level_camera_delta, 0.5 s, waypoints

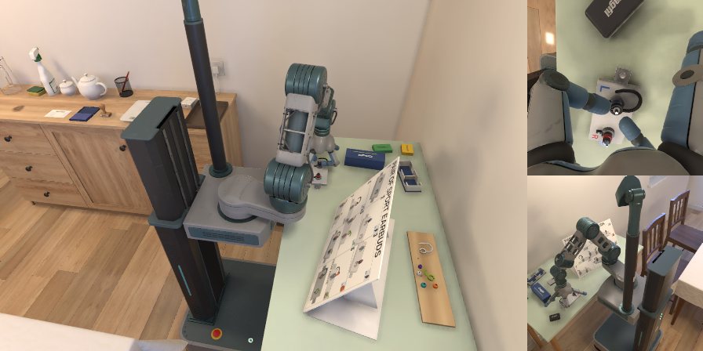R 179 843 1003, 0 100 0, 73 0 -68, 23, tips 0 -21 127, 124 0 138, 0 21 128, -124 0 138. Base. Camera 864, -3 66 75, 100 5 0

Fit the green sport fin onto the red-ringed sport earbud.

R538463485500484500501t500501500i500500500m500500500r500500500 B500500500
